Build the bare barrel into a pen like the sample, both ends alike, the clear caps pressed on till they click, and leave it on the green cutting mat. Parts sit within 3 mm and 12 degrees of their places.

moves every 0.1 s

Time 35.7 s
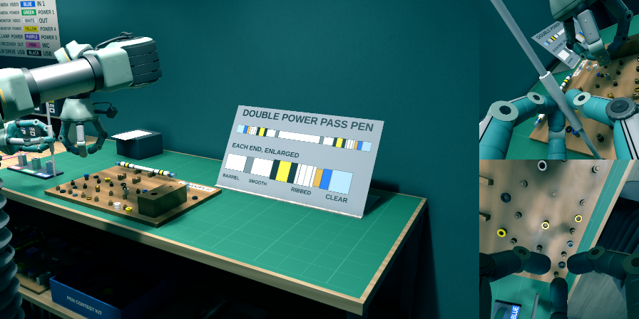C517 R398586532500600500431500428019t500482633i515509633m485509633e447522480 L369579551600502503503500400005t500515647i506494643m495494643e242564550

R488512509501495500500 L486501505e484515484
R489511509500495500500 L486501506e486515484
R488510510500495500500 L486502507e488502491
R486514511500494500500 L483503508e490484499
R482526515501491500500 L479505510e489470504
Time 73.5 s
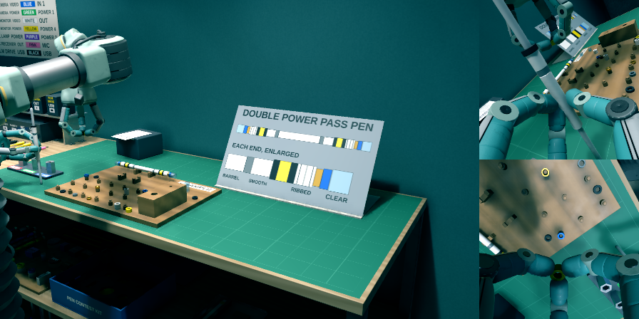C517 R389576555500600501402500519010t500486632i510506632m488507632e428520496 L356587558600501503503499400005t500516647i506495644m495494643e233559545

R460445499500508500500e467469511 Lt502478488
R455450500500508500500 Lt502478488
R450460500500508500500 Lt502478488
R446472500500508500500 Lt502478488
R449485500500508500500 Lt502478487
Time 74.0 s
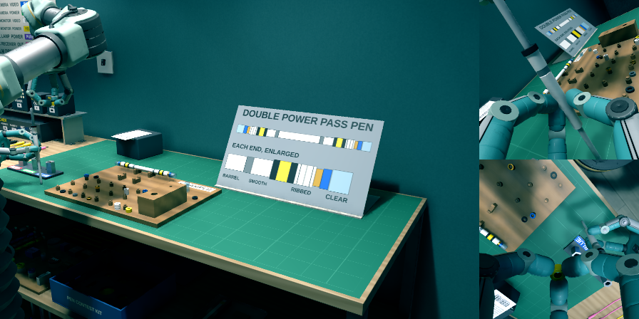C517 R370557556500600500405500530010t500486632i510506632m488507632e413509500 L356587558600501503503499400005t500516647i506495644m495494643e233559545

R455494500500508500500 Lt502478487
R468499500500506501500 Lt502478487
Lt502478487
R494500499 Lt502478487
Lt502478488
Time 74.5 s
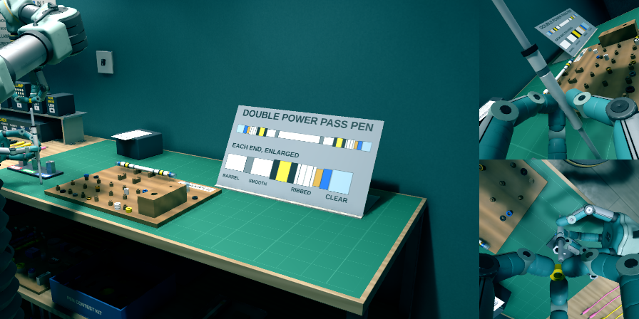C517 R357556556500600500407500537010t500486632i510506632m488507632e404508503 L356587558600501503503499400005t500516647i506495644m495494643e233560546

Lt502478488
Lt502478488
R500500499 Lt502478487
R500504498 Lt502478487
R499509498 Lt502478487
R499510498 Lt502478487
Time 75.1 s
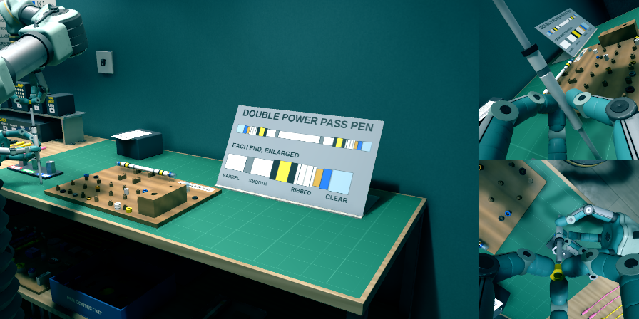C517 R357557556500600500407500537010t500486632i510506632m488507632e404509504 L356587558600501503503499400005t500516647i506495644m495494643e233560546

R500509498 Lt502478487
R500507498 Lt502478488
R500507498 Lt502478488
R500510499 Lt502478487
R500514499 Lt502478487
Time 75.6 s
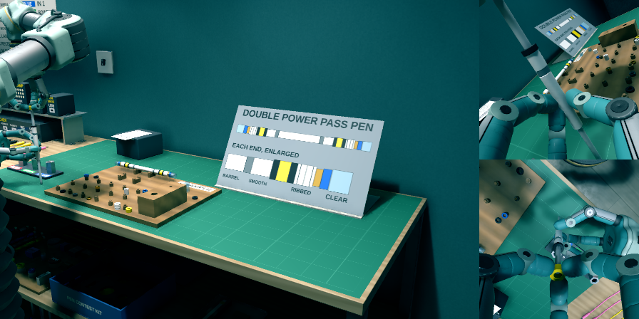C517 R357561556500600500407500537010t500486632i510506632m488507632e405512504 L356587558600501503503499400005t500516647i506495644m495494643e233560546

R500519499 Lt502478487
R500523499 Lt502478488
R500523499t500502499i498498499m501498499 Lt502478488
R500519499 Lt502478487
R500512499 Lt502478487
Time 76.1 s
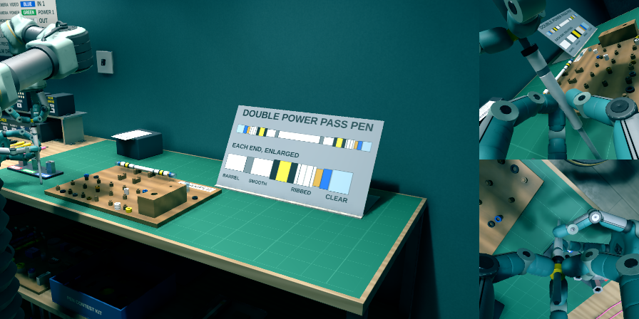C517 R357570556500600500407500537010t500486632i511505632m487506632e406518505 L356587558600501503503499400005t500516647i506495644m495494643e233560546

Lt502478487
Lt502478488
Lt502478488
Lt502478487
Lt502478487
Rt500501499i499499499m501499499 Lt502478487
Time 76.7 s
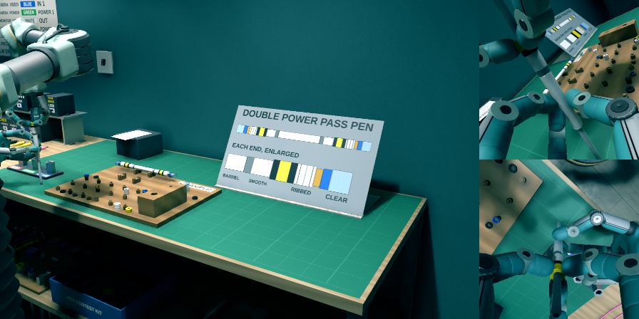C517 R357572556500600500407500537010t500486632i511505632m487506632e406519506 L356587558600501503503499400005t500516647i506495644m495494643e233559546

R501498499t500499500i499500500m501500500 Lt502478488
R501497499t500498500i501501500m499501500 Lt502478488
R501496498t500497500i503501500m498501500 Lt502478487
R501492498t500498500 Lt502478487
R501486498t500499500m498501500 Lt502478487
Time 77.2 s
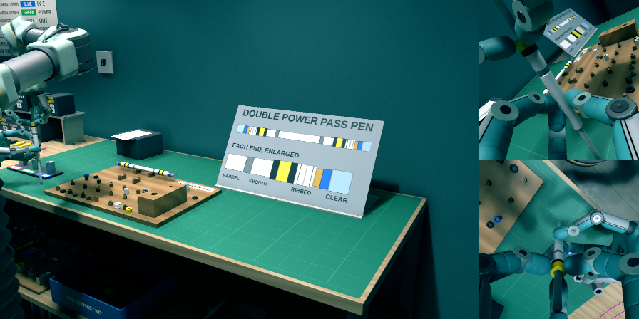C517 R357570556500600500407500537016t500483632i513506632m486507632e406519506 L356587558600501503503499400005t500516647i506495644m495494643e233560546

R501476498500497500500i502502500m499501500 Lt502478488
R501466498500491500500 Lt502478488
R505460495500484499500 Lt502478487
R510461490501478499500 Lt502478487
R518469482500476500500 Lt502478487
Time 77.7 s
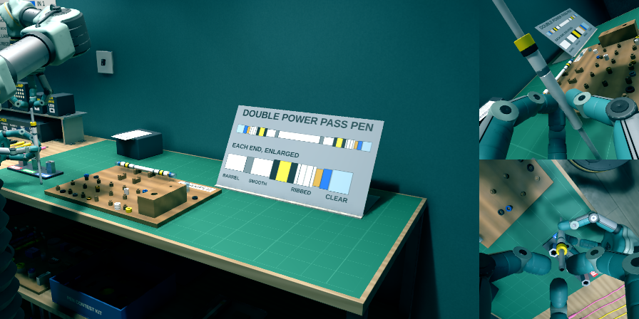C517 R359557554500600501402500520018t500483632i515508632m485508632e405509503 L356587558600501503503499400005t500516647i506495644m495494643e233560546

R526481475500475500500m500500501 Lt502478487
R530495471500475500500e538499484 Lt502478488
R531508470500475500500 Lt502478488
R527521473500475500500 Lt502478487
R523531478499475500500 Lt502478487
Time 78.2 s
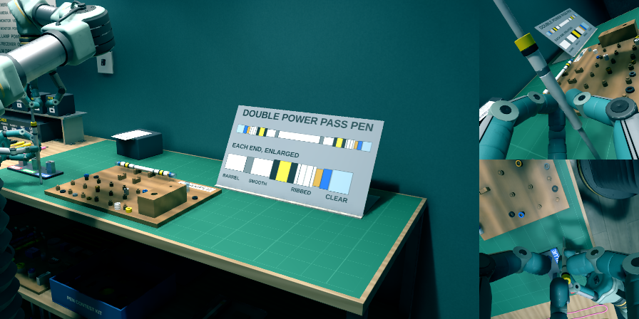C517 R370558544500600501401500484018t500483632i515508632m485508633e420508497 L356587558600501503503499400005t500516647i506495644m495494643e233560546

R518538482499475500500 Lt502478487
R514541486499475500500 Lt502478487
R512542487500475500500 Lt502478488
R511543488500475500500 Lt502478488
R511543488500475500500 Lt502478487
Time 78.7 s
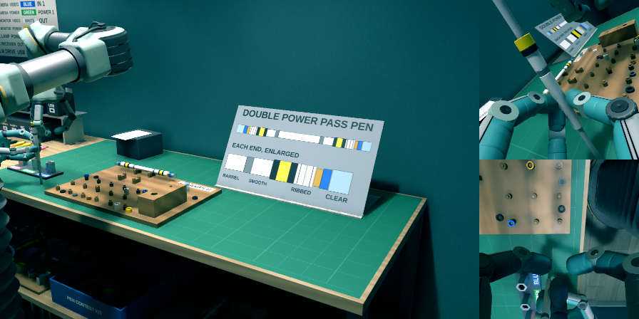C517 R376576538500600500414500450018t500483632i515508632m485508633e430518494 L356587558600501503503499400005t500516647i506495644m495494643e233559546

R511543489500475499500 Lt502478487
R510543489500475500500 Lt502478487
R510544491500475500500 Lt502478488
R509544491500476500500 Lt502478488
R507544493500477500500 Lt502478487
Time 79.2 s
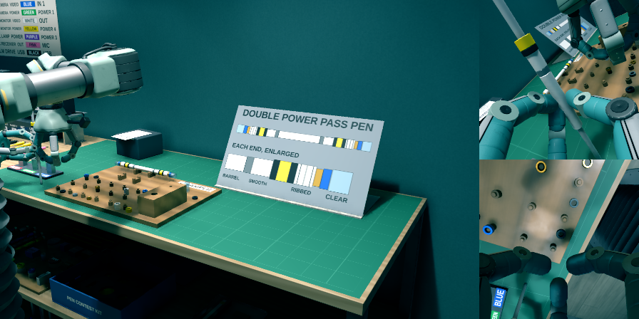C517 R380594535500600500437500423018t500483632i515508632m485508633e435528492 L356587558600501503503499400005t500516647i506495644m495494643e233559546

R505539494500482500500i500501501 Lt502478487
R503531496500489500500 Lt502478487
R502521497 Lt502478487
Lt502478488
Lt502478488
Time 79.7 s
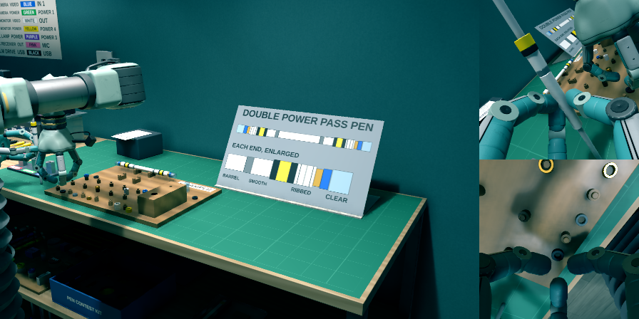C517 R381605534500600500447500415018t500483632i515509633m485508633e436535492 L356587558600501503503499400005t500516647i506495644m495494643e233559545

R500499499501500500500 Lt502478487
Lt502478487
Lt502478487
R500500500 Lt502478488
R500504500 Lt502478488
R500509500 Lt502478487
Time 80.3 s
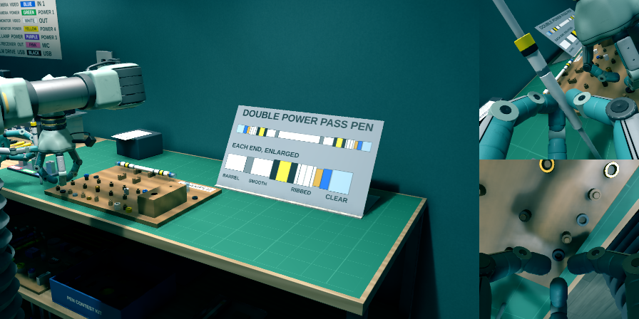C517 R381605534500600501447501415018t500483632i515509633m485508633e436536492 L356587558600501503503499400005t500516647i506495644m495494643e233559545

R500512500 Lt502478487
R500513500 Lt502478487
R500512499 Lt502478487
R500510499 Lt502478488
R500506499 Lt502478488
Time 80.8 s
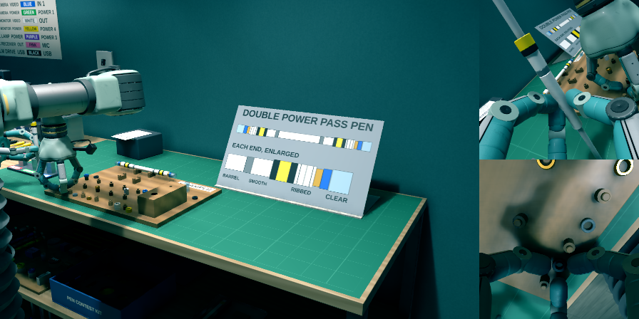C517 R381611534500600500447500415018t500483632i515509633m485508633e436539492 L356587558600501503503499400005t500516647i506495644m495494643e233559545

Lt502478487
Lt502478487m510513491
Lt502478487
Lt502478487
Lt502478487
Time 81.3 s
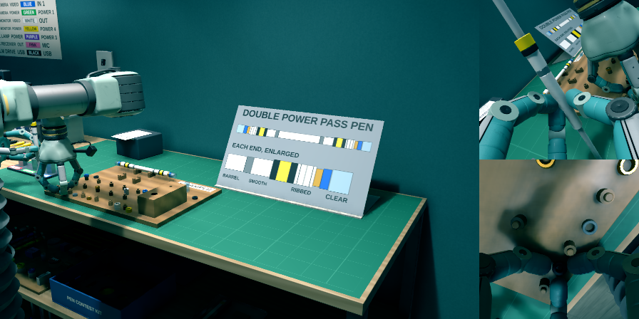C517 R381612534500600501447501415018t500483632i515509633m485508633e436540492 L356587558600501503503499400005t500516647i506495644m495494643e233559545

Rt500505501i495497500m505498500 Lt502478488
Lt502478488
Lt502478487
Rt500500499i499499498m502499498 Lt502478487
Rt500502498i496497497m503498497 Lt502478487
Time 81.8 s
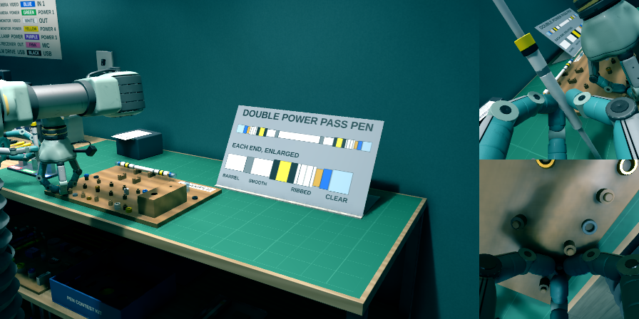C517 R381611534500600501447501415010t500487633i511507633m489507633e436540492 L356587558600501503503499400005t500516647i506495644m495494643e233559545

Rt500502497i496497496m503498497 Lt502478487
Rt500503498i496497498 Lt502478487
Rt500502499i497498499m502499500 Lt502478488
Ri498498499 Lt502478488
Lt502478487
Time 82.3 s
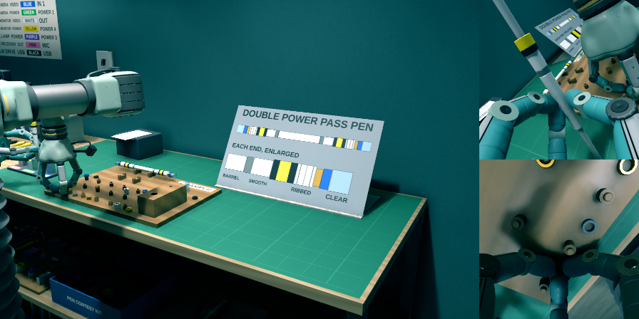C517 R381611534500600501447501415008t500487632i510506632m490506632e436540492 L356587558600501503503499400005t500516647i506495644m495494643e233559545

Ri497498498m502499499 Lt502478487
Ri498498498m501499499 Lt502478487
R501498499 Lt502478487
R501494499 Lt502478488
R501487499 Lt502478488
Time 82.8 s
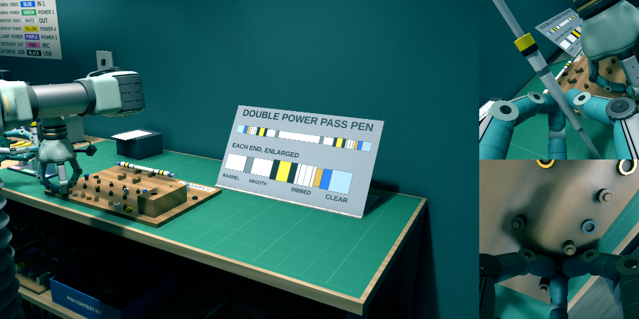C517 R381611534500600501447500415008t500487632i510506632m490506632e436539492 L356587558600501503503499400005t500516647i506495644m495494643e233559545

R500479499 Lt502478487
R499471499500504500500 Lt502478487
R498464500500510500500 Lt502478487
R496459502500517500500 Lt502478487
R494457504500521500500 Lt502478487
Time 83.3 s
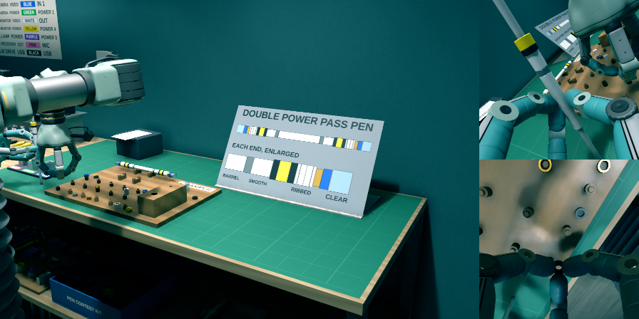C517 R380600535500600501440501420008t500487632i510506632m490505632e436532492 L356587558600501503503499400005t500516647i506495644m495494643e233559545

R493457506500524500500 Lt502478488
R492457507500525500500 Lt502478488
R491457507500525501500 Lt502478487
R491457507500525500500 Lt502478487
R491457507500525500500 Lt502478487
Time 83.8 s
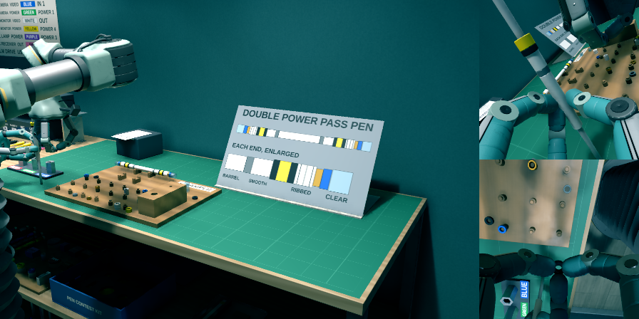C517 R377582538500600501416500446008t500487632i510506632m490505632e432523494 L356587558600501503503499400005t500516647i506495644m495494643e233559545

R491456507500525500500 Lt502478487
R491457507500525500500 Lt502478487
R491457508500525501500 Lt502478487
R489459509500525501500 Lt502478487
R486461512500525500500 Lt502478487
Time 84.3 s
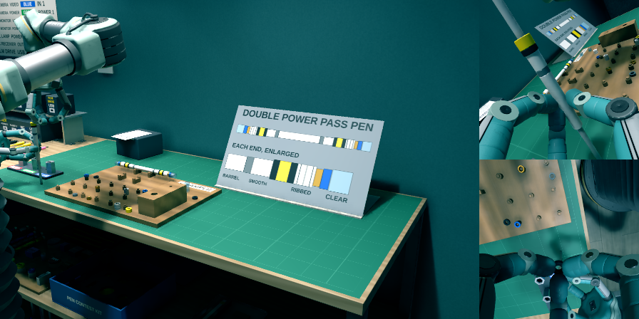C517 R373565542500600500402500479008t500487632i510506632m490505632e426512495 L356587558600501503503499400005t500516647i506494644m495494643e233559545

R481466516500525500500 Lt502478487
R477472520500525500500 Lt502478487
R474480523501525500500 Lt502478488
R473488524501525500500 Lt502478487
R476495523501524500500e464504516 Lt502478487
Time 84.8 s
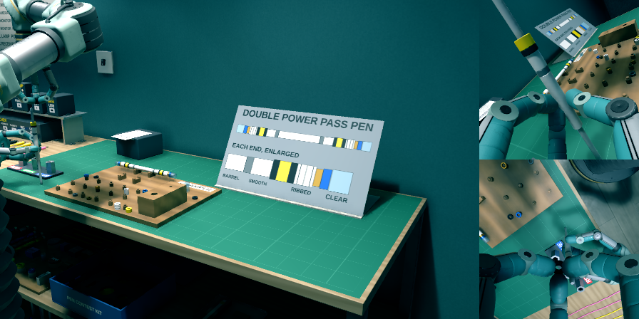C517 R364554550500600500401500515008t500487632i510506632m490505632e412506500 L356587558600501503503499400005t500516647i506494644m495494643e233560545

R480499519500523500500 Lt502478487
R486500513500518500500 Lt502478487
R492500506 Lt502478487
R497499501501505500500 Lt502478487
Lt502478487
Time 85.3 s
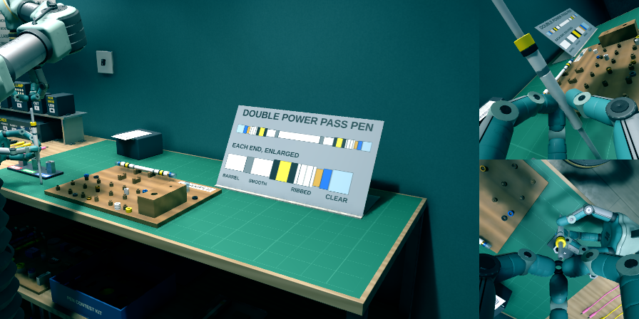C517 R358554556501600500407501537008t500487632i510506632m490505632e403507503 L356587558600501503503499400005t500516647i506494644m495494643e233559546

Lt502478487
Lt502478487
R500500499 Lt502478488
R499506499 Lt502478488
R499511500 Lt502478487
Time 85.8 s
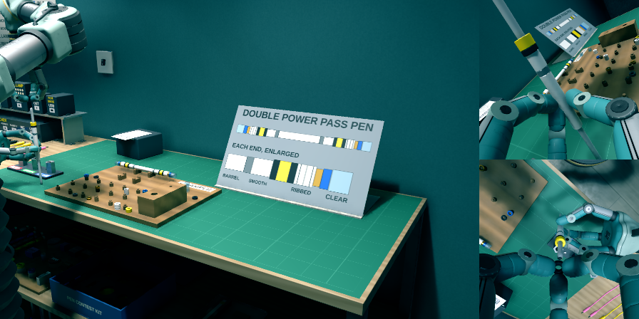C517 R357555556500600501407500538008t500487632i510506632m490505632e404508504 L356587558600501503503499400005t500516647i506494644m495494643e233559546

R499513499 Lt502478487
R500510499 Lt502478487
R500507499 Lt502478487
R500507499 Lt502478487
R500512499 Lt502478487
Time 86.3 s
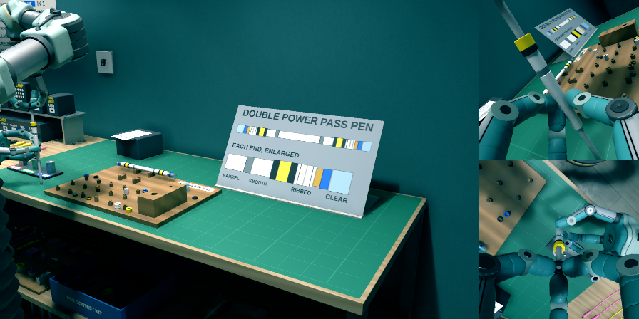C517 R357560556500600501407500538008t500487632i510506632m490505632e404511504 L356587558600501503503499400005t500516647i506494644m495494643e233559546

R500518499 Lt502478487
R501522499 Lt502478487
R501522499 Lt502478487
R500516499t500503498i499497499m501500500 Lt502478487
Lt502478487
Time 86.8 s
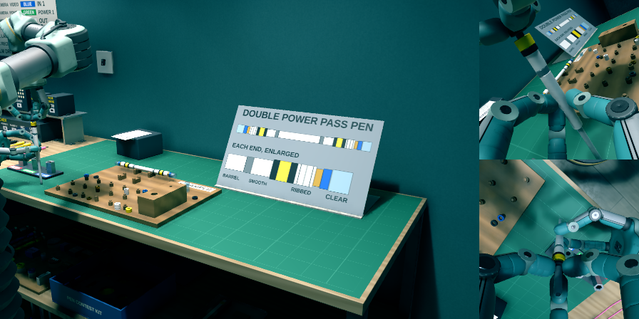C517 R357568556500600500407500538008t500487632i511506632m490506632e405517505 L356587558600501503503499400005t500516647i506494644m495494643e233559546

Lt502478487
Lt502478487
Lt502478487
Ri498498498m501499499 Lt502478487
Rt500501499i499499499 Lt502478487
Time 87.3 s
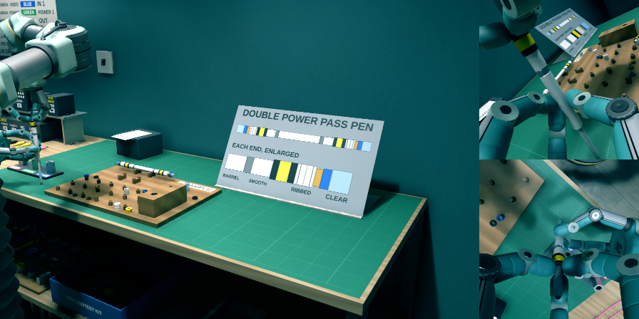C517 R357568556500600500407500538009t500487632i511506633m490506632e406517506 L356587558600501503503499400005t500516647i506494644m495494643e233559546

R501498499t500501500i500499500m500499500 Lt502478487
R501497499t500498500i501501500m499501500 Lt502478487
R501496499t500497500i503502500m497502500 Lt502478487
R501490498t500495500i504503500m496503500 Lt502478487
R501480497t500496500i505503500m495503500 Lt502478487
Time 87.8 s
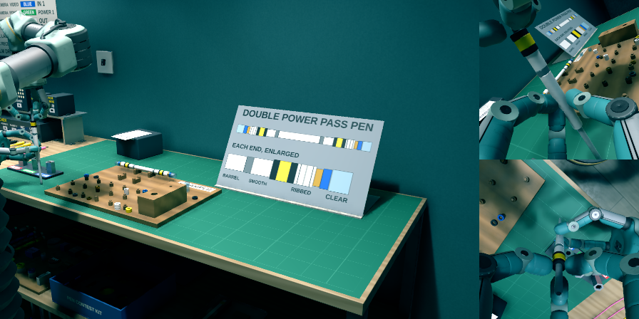C517 R357567556500600501407500538015t500483632i514508633m487508632e405516505 L356587558600501503503499400005t500516647i506494644m495494643e233559546

R505469494500496500500t500497500i503502500 Lt502478487
R513460488500491500500m497501500 Lt502478487
R526464478500484500500 Lt502478487
R540477468500480500500 Lt502478488
R550496461500477500500 Lt502478488
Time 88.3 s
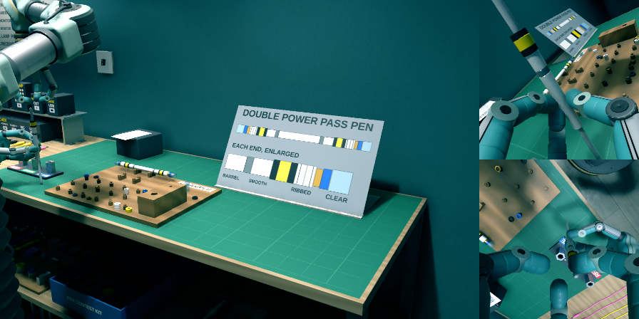C517 R366555549501600501402500521021t500481632i516509633m484509632e412507500 L356587558600501503503499400005t500516647i506494644m495494643e233559546

R554511459499476500500 Lt502478487
R552523460499476500500e558519471 Lt502478487
R549531461499476500500 Lt502478488
R548535463499476500500 Lt502478488
R548536463499476500500 Lt502478488
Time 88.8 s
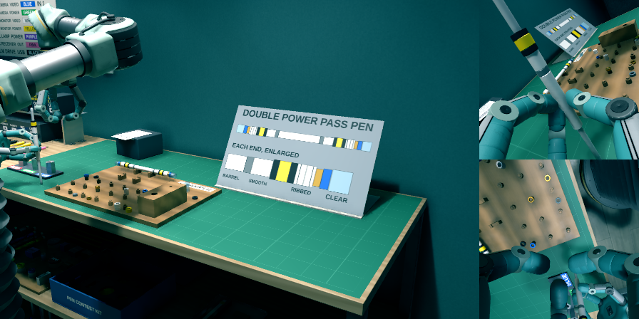C517 R387565534500600501401500486021t500481632i516509633m484509632e437513488 L356587558600501503503499400005t500516647i506494644m495494643e233559545

R548537463500476500500 Lt502478487
R548537463500477500500 Lt502478487
R547537463500477500500 Lt502478488
R547537463500476499500 Lt502478488
R547537463500476499500 Lt502478488
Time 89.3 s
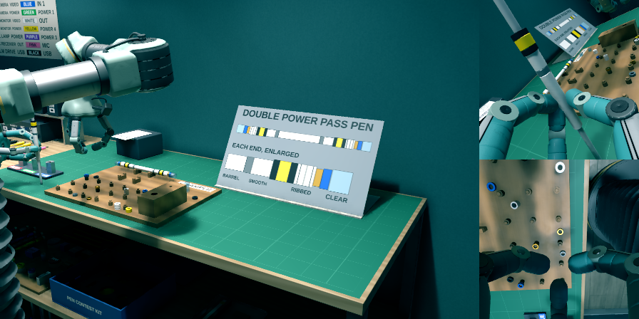C517 R407581519500600501411500454021t500481632i516509633m484509632e455522470 L356587558600501503503499400005t500516647i506495644m495494643e233559545

R547538464499476499500 Lt502478488
R544541466499477500500 Lt502478488
R539546470499478500500 Lt502478487
R529546476500483500500 Lt502478487
R519541484 Lt502478487
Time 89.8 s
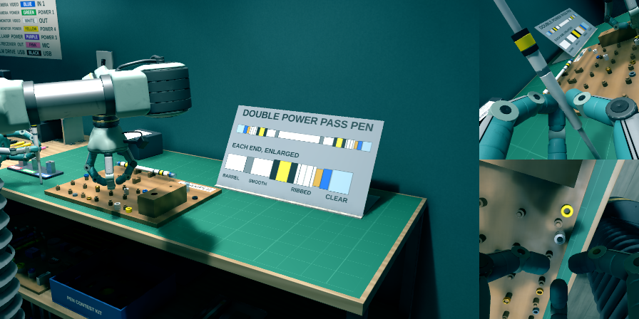C517 R423599507500600500429500429021t500481632i516509633m484509632e465531452 L356587558600501503503499400005t500516647i506495644m495494643e233559545

R509529491 Lt502478488
R504516496 Lt502478488
R501506499 Lt502478488
Lt502478488
Lt502478488
Lt502478487
Lt502478487
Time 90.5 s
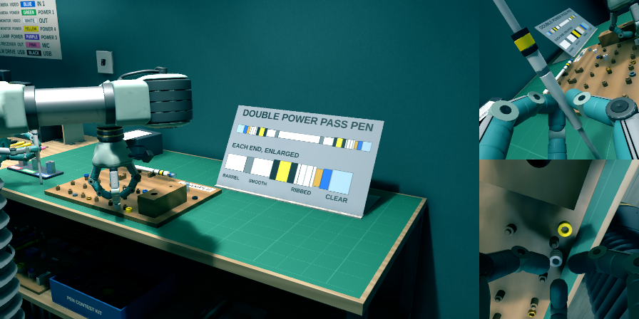C517 R425605506500600501430500428021t500481632i516509633m484509632e466536450 L356587558600501503503499400005t500516647i506495644m495494643e233559546

R500503501500499500500 Lt502478487
R500507503 Lt502478488
R500511503 Lt502478488
R500512501 Lt502478488
R500511500 Lt502478488
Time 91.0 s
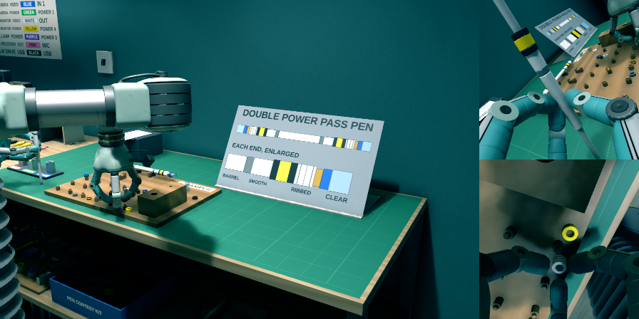C517 R425609507500600500431500428021t500481632i516509633m484509632e466538451 L356587558600501503503499400005t500516647i506495644m495494643e233559546

R500509499 Lt502478487
R500505499 Lt502478487
Lt502478488
R499500499 Lt502478488
Lt502478488
Lt502478487
Lt502478487
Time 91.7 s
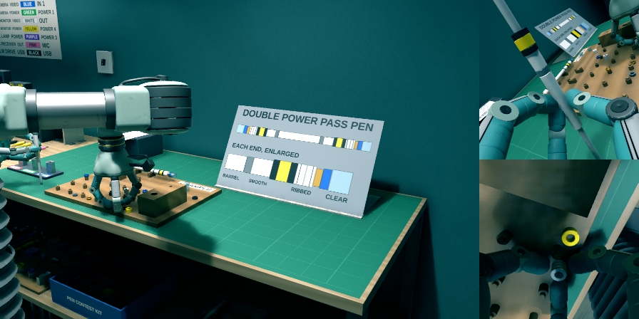C517 R425611507500600501431500428021t500481632i516509633m484509632e466539451 L356587558600501503503499400005t500516647i506495644m495494643e233559546

Rt500505500i496498500m504498500 Lt502478488
Lt502478488
Ri496498500m504498500 Lt502478488
Rt500501500i498499499m502499499 Lt502478487
Rt500504497i493496495m507496495 Lt502478487
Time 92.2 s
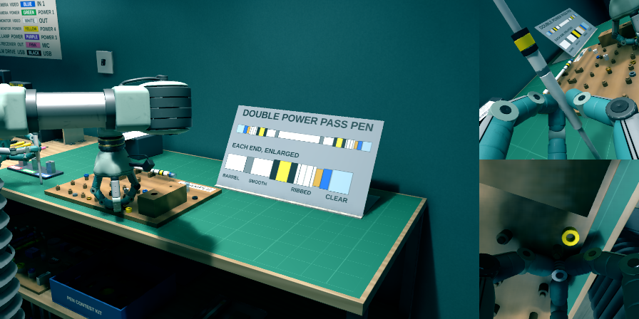C517 R425611507500600501431500428013t500486632i513507633m487507632e466539451 L356587558600501503503499400005t500516647i506495644m495494643e233559546

Rt500508494i488493490m512493491 Lt502478488
Rt500509494i487493490m512493491 Lt502478488
Ri489494493m511494493 Lt502478488
R500496499t500507496m510495493 Lt502478487
R500489499i491495494m509495494 Lt502478487
